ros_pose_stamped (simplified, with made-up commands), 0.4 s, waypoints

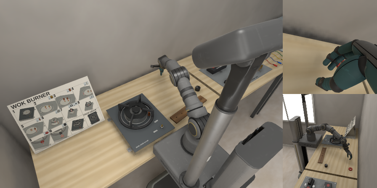R 651 -245 62, 2 -1 -100, 71 -71 2, 25, tips 13 20 105, 20 57 105, 6 58 105. Base. Camera -193 494 938, 59 -39 -71, -55 -83 -1
pose: {position: {x: 0.6506, y: -0.2453, z: 0.0617}, orientation: {x: 0.924, y: 0.383, z: 0.005, w: 0.009}}
gripper: {position: 0.0247}
thumb: {thumb_x: 0.0131, thumb_y: 0.0204, thumb_z: 0.1047}
index: {index_x: 0.0203, index_y: 0.0573, index_z: 0.1048}
middle: {middle_x: 0.0058, middle_y: 0.0581, middle_z: 0.1051}
base: {forward: 0.0000, left: 0.0000, turn_left: 0.000}

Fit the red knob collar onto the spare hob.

pose: {position: {x: 0.6499, y: -0.2432, z: 0.0632}, orientation: {x: 0.924, y: 0.383, z: 0.005, w: 0.010}}
gripper: {position: 0.0249}
thumb: {thumb_x: 0.0130, thumb_y: 0.0203, thumb_z: 0.1047}
base: {forward: 0.0062, left: -0.0245, turn_left: 0.000}
